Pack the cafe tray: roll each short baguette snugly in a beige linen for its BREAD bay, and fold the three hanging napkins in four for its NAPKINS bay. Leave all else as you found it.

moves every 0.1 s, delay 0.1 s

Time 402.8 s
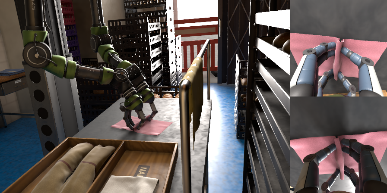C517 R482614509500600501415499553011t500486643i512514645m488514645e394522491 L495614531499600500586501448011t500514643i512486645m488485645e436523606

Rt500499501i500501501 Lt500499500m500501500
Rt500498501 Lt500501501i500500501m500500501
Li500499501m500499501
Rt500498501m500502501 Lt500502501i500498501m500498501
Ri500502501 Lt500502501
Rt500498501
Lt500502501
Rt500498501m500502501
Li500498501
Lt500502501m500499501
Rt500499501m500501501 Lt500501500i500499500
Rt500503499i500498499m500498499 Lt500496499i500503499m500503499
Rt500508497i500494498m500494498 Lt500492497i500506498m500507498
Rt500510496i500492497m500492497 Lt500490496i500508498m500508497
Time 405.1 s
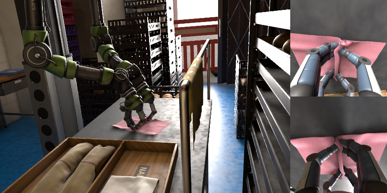C517 R482614509500600501415499553000t500493642i512509644m488508644e394522491 L495614531499600500586501448000t500507643i512492645m488492645e436523606

hold
Li500506498m500506498
hold
hold
Lt500493498
hold
L500500501t500493497
Lt500493497i500507498
Lm500507498
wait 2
Lt500492497i500507497
Lm500507497
R499499500 L499499501
R499497500 L499497501
R499493500 L499493501
R499488500m500496499 L499488501
R499483500 L499483501
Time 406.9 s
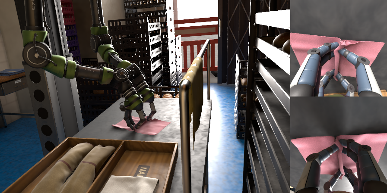C517 R481614509499600501415499553000t500493642i512509644m488508644e393522491 L495613531499600500585501448000t500507643i512492645m488492645e436523606

R499479501499500499500m500496499 L499479501m500507497
R499475500i500494498 L500475501500500499500
R499472500t500505498 L500472501
R499470500 L500470501
R499469500m500495498 L499469501
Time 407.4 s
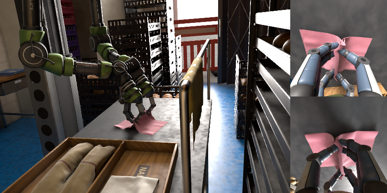C517 R481605509500600500415500553000t500493642i512508645m488508645e390521489 L495604531500600500586500448000t500506643i512492645m488492645e434522609

R499469500500499500500 L500468501
R499468500 L500468500
R499468500 L500468500500499500500
R500468500500499500500 L500468501
R501468499 L501468500
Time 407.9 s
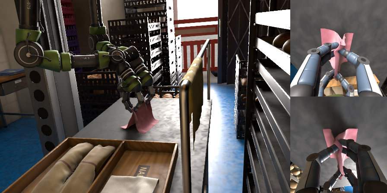C517 R481591509501600500415500552000t500493642i512508645m488508645e387520488 L495591531500600499586500448000t500506643i512492645m488492645e432522611

R502469499 L501469500500499500500
R503470497500498500500 L502469499500498500500
R505470496500497500500 L503470498500496500500
R508470493500496500500 L506470496500494500500
R512470490499495500500 L508470494500493500500
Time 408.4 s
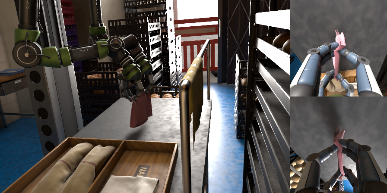C517 R483578508501600500413501550000t500493642i512508645m488508645e386520488 L496578531500600499587500451000t500506643i512492645m488492645e432522612

R515472487499494500500 L510472491500493500500
R518474485500494500500 L512474489501492500500
R520479483500495500500 L513478488501492500500
R520483482500495500500 L514482487500493500500
R520487482 L514487486500494500500
